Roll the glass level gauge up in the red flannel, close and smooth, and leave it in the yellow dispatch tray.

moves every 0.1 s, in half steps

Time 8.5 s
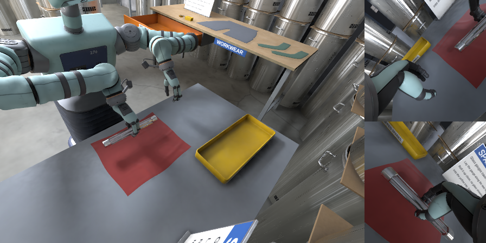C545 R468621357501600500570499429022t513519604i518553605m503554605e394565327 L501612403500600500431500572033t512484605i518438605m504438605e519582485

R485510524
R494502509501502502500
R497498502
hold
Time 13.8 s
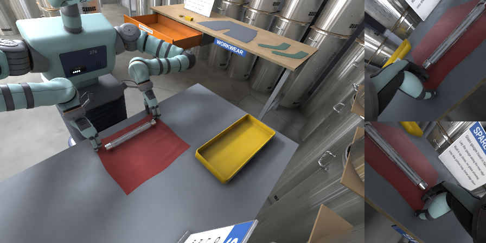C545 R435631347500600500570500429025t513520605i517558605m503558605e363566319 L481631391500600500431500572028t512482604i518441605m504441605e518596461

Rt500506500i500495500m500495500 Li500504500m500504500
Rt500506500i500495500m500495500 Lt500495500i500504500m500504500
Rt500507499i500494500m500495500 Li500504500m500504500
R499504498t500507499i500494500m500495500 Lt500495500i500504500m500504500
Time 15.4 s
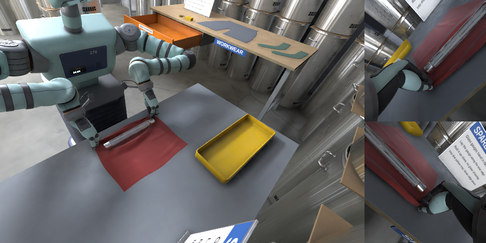C545 R436631347500600500570500429000t511533605i516542605m503540605e362565319 L481631391500600500431500572000t512468606i518461604m503459607e518595460

R505474497m501496498 L502474496t501490496i499505498m500504498
R505470497t503517494 L504468495t502484494i498509496m500507497
R503472498 L501472497t502481493i498511495m501508496
R502482499 L500484500t503483494
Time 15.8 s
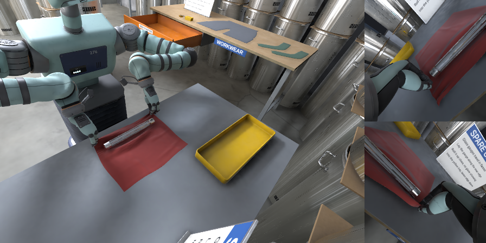C545 R437625346500600500570500428000t511532605i514542605m504541605e361563319 L482625390500600500431500572000t511464605i518461605m504462606e518591459

L500494500m501505497
hold
Lt501500500i498497501m499496500
hold
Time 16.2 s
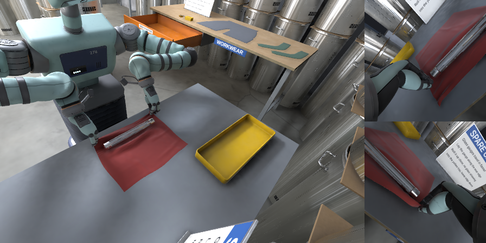C545 R437625345500600500570500428000t511532605i514542605m504541605e361562320 L482625389500600500431500572000t512464605i519459605m503460605e518590459

hold
Lt501499499
L497498502
L494500506t501504500i500495501m500494500
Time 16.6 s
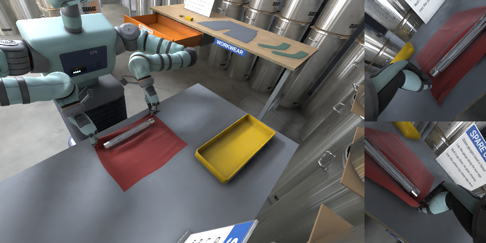C545 R437625345500600500570500428000t511532605i514542605m504541605e361562319 L482625389500600500431500572000t512465605i518457606m503458606e518590459

L492504510t501513501i501486501m500486501
L491506511t501518500i500483501m500483500
L491506511i500484499m500487499
L491508508t500509499m500491499
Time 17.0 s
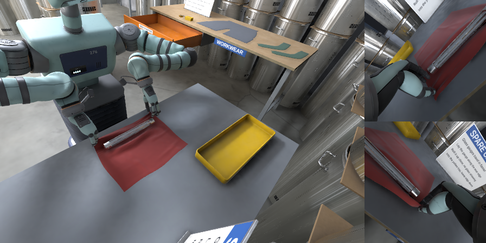C545 R437625345500600500570500428000t511532605i514542605m504541605e361562319 L480627392500600500431500572028t513481605i518441606m503441605e518591460

L493514507
L494520506
L497520502
L498510501
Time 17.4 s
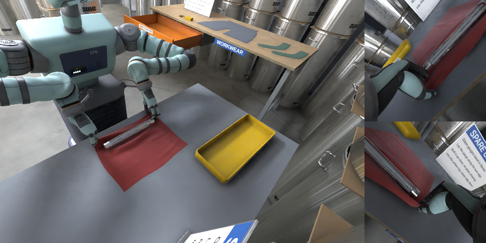C545 R437625345500600500570500428000t511532605i514542605m504541605e361562319 L480631392500600500431500572033t513483605i518438606m503438605e518594460

hold
hold
Lt500496500i500505500m500503500
L500500500t500494500i500506500m500505500
Li500506500
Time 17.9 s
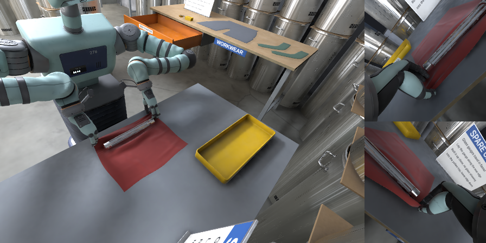C545 R437625345500600500570500428000t511532605i514542605m504541605e361562319 L480631392500600500431501572031t513482605i518439606m503439605e518594460

Lt500495500i500507500m500505500
Lt500495500i500507500m500505500
Li500507499m500505500
L498502501t500496500i500507499m500505500
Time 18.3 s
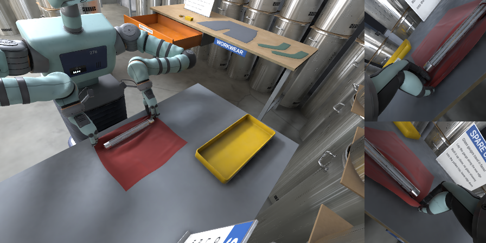C545 R437625345500600500570500428000t511532605i514542605m504541605e361562319 L480631392501600500431501572018t513476605i518446606m503445605e518594460

Lt500495500i500506500m500505500
L501500502t500495500i500505500m500505500
Lt500494500i500505500m500505500
L500502500t500494499i500506499m500505500
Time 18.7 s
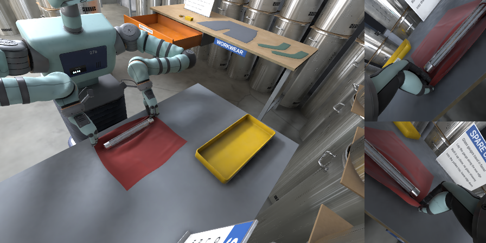C545 R437625345500600500570500428000t511532605i514542605m504541605e361562319 L480631392500600500431500572007t513473605i518454606m503452605e518594460

L500502500500498500500t500493499i500506499m500505500
Lt500493499i500505499m500505500
L500500500i499504499m500505500
Lt500493500i499504499m500506500
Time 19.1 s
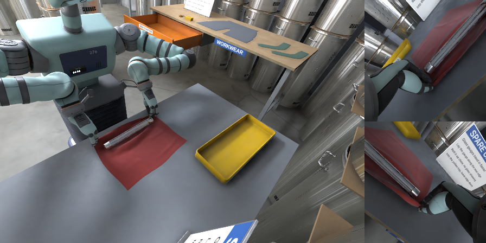C545 R437625345500600500570500428000t511532605i514542605m504541605e361562319 L480631392500600500430500572000t513470605i518458605m503457606e518594460

L499498503t500495499i499501500m501501500
Lt501488496i499506498m501503498
L500496500t501482494i499511496m501506497
L501486497t502481493i499512495
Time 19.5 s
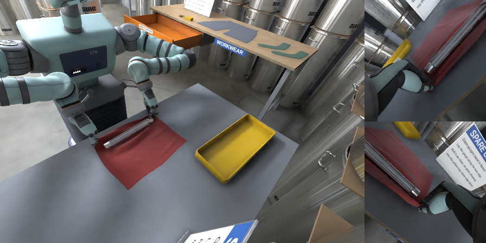C545 R437625345500600500570500428000t511532605i514542605m504541605e361562319 L480631392500600500430500572000t513469606i518458605m504459605e518594460

L502474496m500506497e501494497
L504470495
L502472496t499481493i494510496
L500482500i494509496
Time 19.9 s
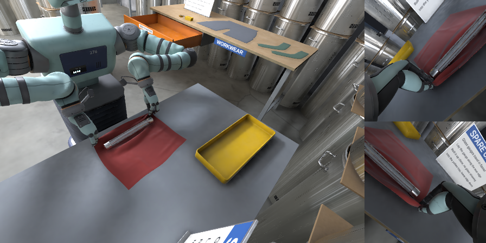C545 R437625345500600500570500428000t511532605i514542605m504541605e361562320 L481626390500600500430500572000t514467605i521459605m503462604e518591459

Lm501503499
L498496501i498512495
hold
hold
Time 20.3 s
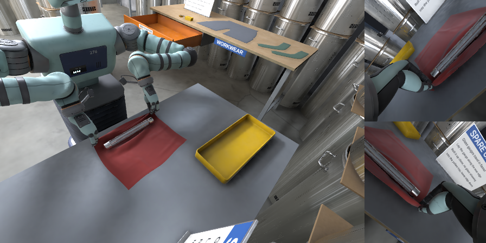C545 R437625345500600500570500428000t511532605i514542605m504541605e361562320 L481625390500600500430500572000t512467605i515457605m503462605e518590459

hold
hold
R510492493503498505500 L508492494505498504500
R522486483509494510500 L517488486509494510500
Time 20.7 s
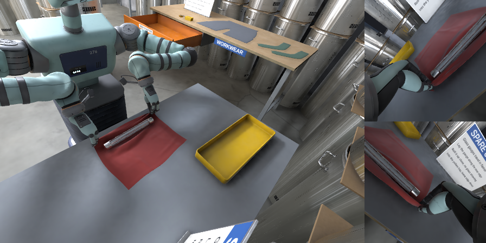C545 R438625345498600501570502429000t511532605i514542605m504541605e362562320 L482625390499600502430498571000t512467605i515457605m503462605e518590459

R526486478511494512500 L519486482512494514500
R526488475513494513500 L519486482512494514500
R526490478513496513500 L521490481511496512500
R524494479511498512500 L522496483511498512500
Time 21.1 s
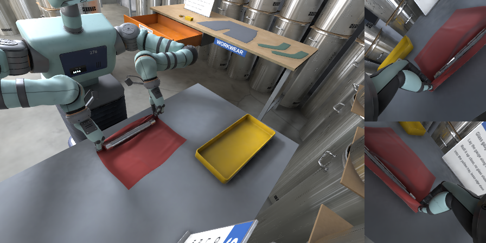C545 R443623339488599511572516433000t511532605i514542605m504541605e364561320 L486623385489599511428484567000t512467605i515457605m503462605e518587457

R524498479511500512500 L520500484512500514500
R524500482511500512500 L518500483511500512500
R520502484509500510500 L515502487509500510500
R514504486508500509500 L512504489508500509500
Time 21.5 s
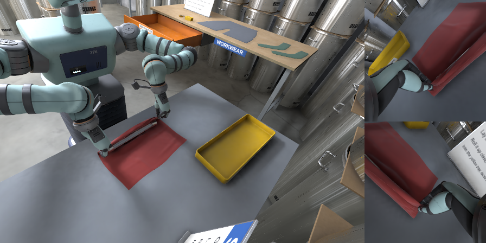C545 R448623335480596519571528435000t511532605i514542605m504541605e370562320 L490623382480596519430473565000t512467605i515457605m503462605e517587454

R510506491507500507500 L509504492507500507500
R509506492506500506500 L507506493506500508500
R509506492504500507500 L508508494506500508500
R509508492504500507500 L507508496506500506500
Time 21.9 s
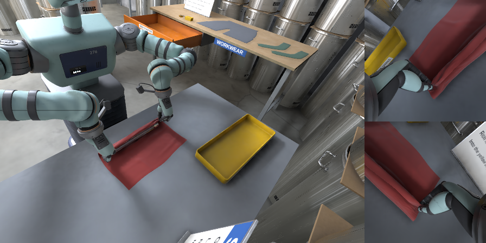C545 R451625333474593525569536437000t511532605i514542605m504541605e373563320 L492625380473593525432463563000t512467605i515457605m503461605e517589452

R505504497503500505500
L500498500
L498496501500500500500
hold
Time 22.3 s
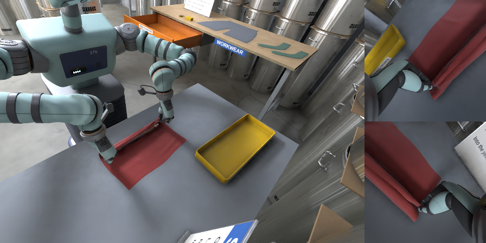C545 R451626332471592526568539438000t511532605i514542605m504541605e375564321 L493626379472592526432461563000t512467605i515457605m503461605e516589452

Rt503516494 Lt502483493
R503494498t503507497i502495498m500504499 L503494498t502492497i502505498m500496500
R506490494t502490500i502512502m500516501 L507488496t501510499i502488501m500482501
R504482495498500497500t502478500i502525501m500524501 L505470497493500493500t501522500i502475501m500472502e499498496
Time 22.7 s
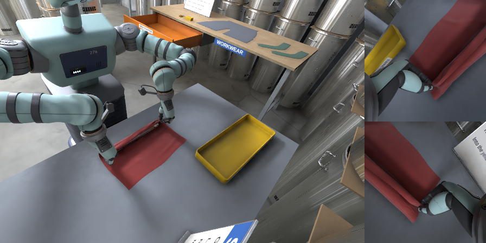C545 R452625332471592526568539438000t511532605i515542605m504543605e375564321 L494625379472592527432461563000t512468605i516458605m503459606e516588451

R502472499494500492500t501475500i502525500m500519500 L499454496486500486500t500524499i502474500m500474499
R502460499489500488500t500483499i502518498m500515499 L476450492476498482500t500517500i501481499
R499454496488500486500t500493499 L447458490469496482500t500507499
R488462482487494485500m500505500 L423478487467496484500m500498500
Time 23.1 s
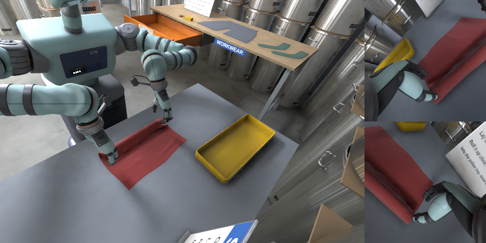C545 R453618330479596520570529435046t512509604i518568605m503568605e372560321 L489616376483598509428481567048t513491605i517431606m503430605e517585451

R476474468488488486500i500501500 L408496485467496486500e485514464
R468488456489484488500 L402504484466496489500e480520453
R464498454492484488500 L403506486467496491500e476514444
R466502460493486490500 L405506487467496491500e468510435
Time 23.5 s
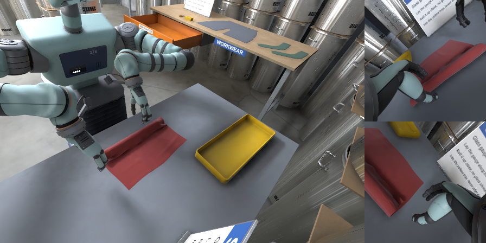C545 R447615321487599510579516442048t513509604i518570605m503569605e360561320 L469617372492598483425505566048t513491604i517430606m503430605e512587441

R470498467494486492500 L409502487467496491500e460506430
R476498475496490493500 L426502490474496493500e460516440
R484498484497494495500 L448504494481496496500e460570459
R493496493497496499500 L473500499e472576483
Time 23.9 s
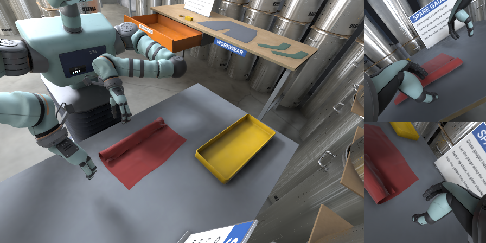C545 R442616315492599506584510447048t513508604i518570605m503570605e351562320 L454618369498594465424522562048t513491604i517430606m503430605e503592428

hold
hold
R501498504
hold
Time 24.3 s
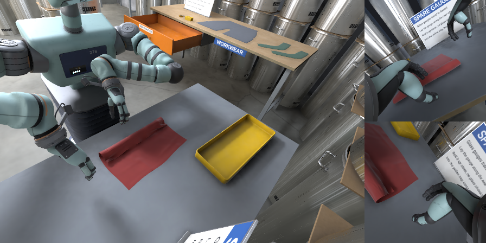C545 R442616314491599505585510448048t513508604i518570605m503570605e351562320 L452618369499593463424523561048t513491604i517430606m503430605e502596427

hold
Le498518504
R502496503 L499496506
hold
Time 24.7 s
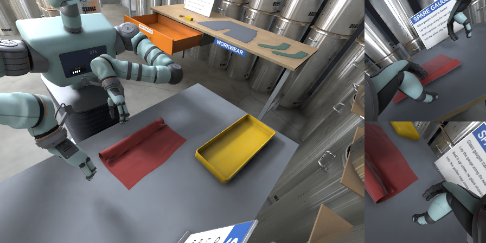C545 R442616314491599505585510448048t513508604i518570605m503570605e351562320 L452618369498593463424523561048t513491604i517430606m503430605e501597427

L501498504499500498500
hold
hold
Lt504498501i501497500
Lt524486499i501484498m500491501
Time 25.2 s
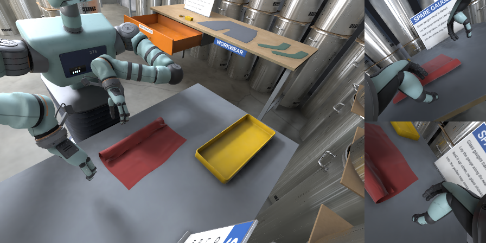C545 R442616314491599505585510448048t513508604i518570605m503570605e351562320 L452618369499593462424524561049t513491604i518429606m503430605e501598427

Lt542466489i503469491m500471499
Lt542448474i504461483m500455490
Lt519440463i503470483m501455482
Lt493450466i502483487m501470482
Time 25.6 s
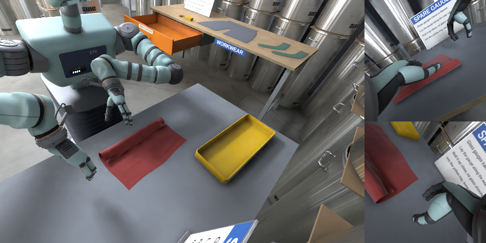C545 R442616314491599505585510448048t513508604i518570605m503570605e351562320 L452618369499593462424524561042t564443582i521390592m503387598e501598427

L498496504t486471481i501493493
Lt488488493i501494493m500494494
Lt493496498
L493506504494500499500t496498499e478580510
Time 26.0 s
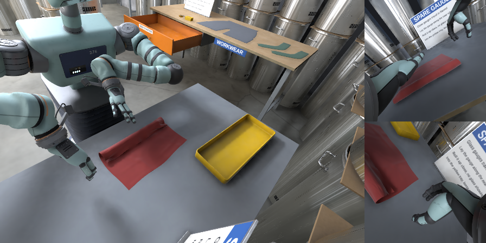C545 R442616314491599505585510448048t513508604i518570605m503570605e351562320 L452618369499593462424524561025t549414563i522381582m504372586e501598427

L490524507487498499500e455638523
L487544509481494496500e459618532
L480560513471492493500e473576535
L486560507472494495500e494538531
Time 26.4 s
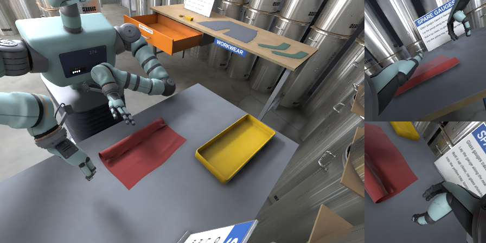C545 R442615314491600505585510448048t513509604i518570605m503570605e351561320 L450624369502588453423531556025t547413563i523380581m504372586e494619432

L502496503500500500500
R502496503
hold
hold
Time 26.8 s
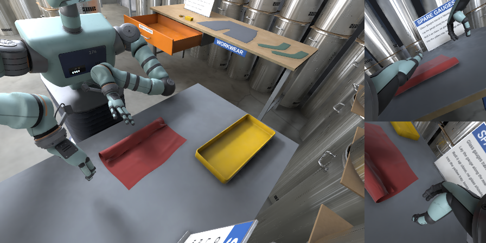C545 R441616314491599505585510448048t513509604i518570605m503570605e352562320 L450624369502588453423531556025t547413563i523380581m504372586e494619432

hold
R501492504 L501492504e493508504
R501476504e499492503 L498478504497500499500e460542522
R499496503e502502499 L502496503500500500500
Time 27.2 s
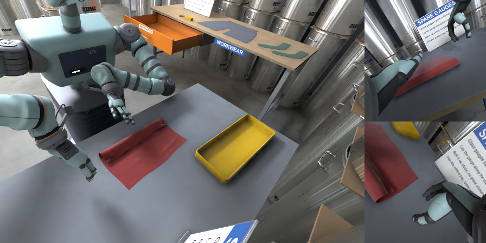C545 R442616314491599506585511448048t513509604i518570605m503570605e352563320 L450623369502588453423532556025t547413563i523380581m504372586e494619432

L502494503
hold
hold
R501498502
hold
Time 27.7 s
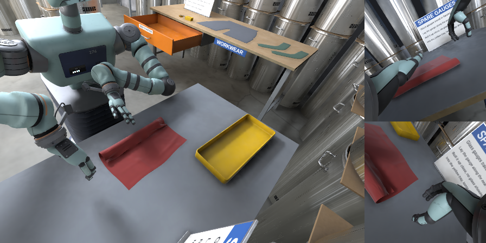C545 R442615314491599505585510448048t513509604i518570605m503570605e351561320 L450623369502588453423532556025t547413563i523380581m504372586e494619432

L507488500507502503500e500500500
L515480497513504505500e504494499
L516480494519506507500e511480495
L519474492518506505500e522456493
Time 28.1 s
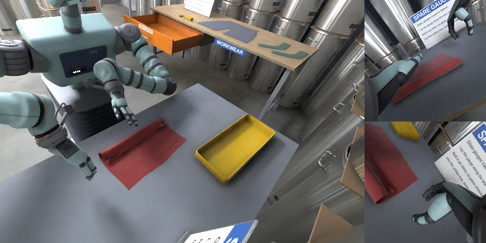C545 R442616314491599505585510448048t513509604i518570605m503570605e351562320 L454620367498593463424522562025t547413563i523380581m504372586e495617431

L514474495518506505500e525450495
L512476499515506504500e519458497
L507484503
L502494503502500503500
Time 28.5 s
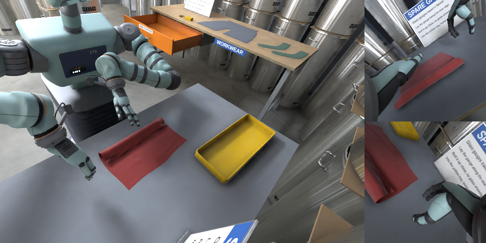C545 R442615314491599505585510448048t513509604i518570605m503570605e351561320 L456617367494596471426515566025t547413563i523380581m504372586e500607430

hold
L499496503500500500500
R499498503 L499498503
R499500503
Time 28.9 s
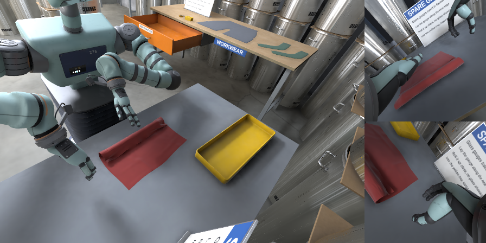C545 R442615314491599505585510448048t513509604i518570605m503570605e351561320 L456617367494596472426515566025t547413563i523380581m504372586e500608430

Re507496500 L498500504e489510512
Re509488503 Le483508521
Re511482505 Le481504529
R499502506e511482505 Le484496533
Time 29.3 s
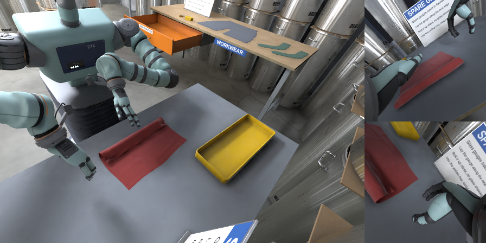C545 R442615314491599505585510448048t513509604i518570605m503570605e352558321 L456617367494596472426515566025t547413563i523380581m504372586e497608434

Re512478507 L499500503e487482535
Re512478507 Le490472536
Re510478508 Le491466533
R499498503e510480508 Le493464529
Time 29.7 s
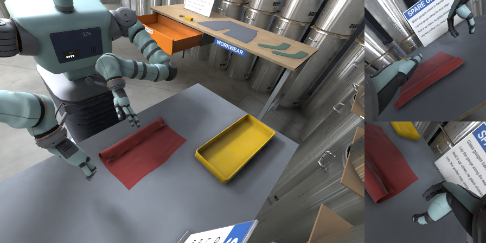C545 R442616314491599505585510448048t513509604i518570605m503570605e353553323 L456617367494596472426515565025t547413563i523380581m504372586e495602441

Re510482508 L499496503e493464526
R499498503e510484508 Le493468522
Re509488506 Le495472518
R501496502e508492504 L499496503e496478512
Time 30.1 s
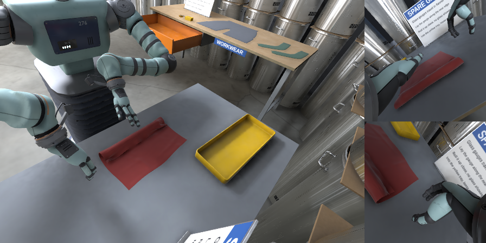C545 R442616314491599505585510448048t513509604i518570605m503570605e354548325 L456617367494596472426515565025t547413563i523380581m504372586e493595446

Re505494504 Le498484508
hold
hold
hold
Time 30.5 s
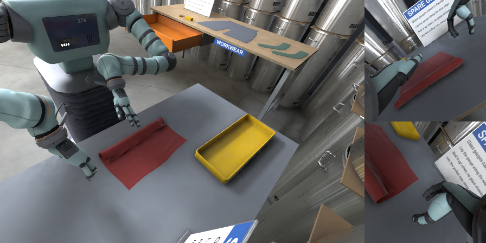C545 R442616314491599505585510448048t513509604i518570605m503570605e354548325 L456617367494596472426514566025t547413563i523380581m504372586e493593447

hold
hold
L497510502491498497500
L492528503482494495500
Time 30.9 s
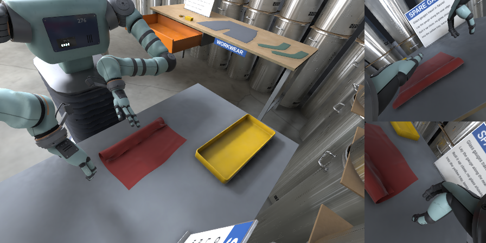C545 R442615314491599505585510448048t513509604i518570605m503570605e354547325 L456618367495595469426517565025t547413563i523380581m504372586e493594448

L489542502476492492500
L488550501470490491500e485532517
L488554501470490491500
L490554499473492492500
